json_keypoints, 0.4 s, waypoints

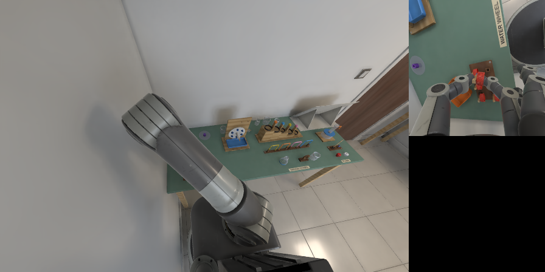R 424 103 137, 23 -20 -95, -92 28 -28, 3, tips 0 -17 174, 30 95 176, 0 10 175, -30 100 175. Base. Camera 14 146 998, 61 -9 -79, -14 -99 0
{"arm": {"points": [396.6, 127.6, 250.8, 434.8, 100.1, 139.8, 413.7, 106.4, 133.3], "thumb": [0.0, -16.5, 174.1], "index": [30.3, 94.8, 176.1], "middle": [0.0, 9.8, 175.5], "ring": [-30.3, 99.6, 174.8]}, "base": [0.0, 0.0, 0.000]}

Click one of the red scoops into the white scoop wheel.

{"arm": {"points": [432.8, 93.3, 262.3, 470.7, 57.4, 153.8, 458.7, 71.7, 146.7], "thumb": [0.0, 6.2, 162.8], "index": [30.3, 94.9, 176.1], "middle": [0.0, -21.0, 157.8], "ring": [-30.3, 99.3, 175.0]}}
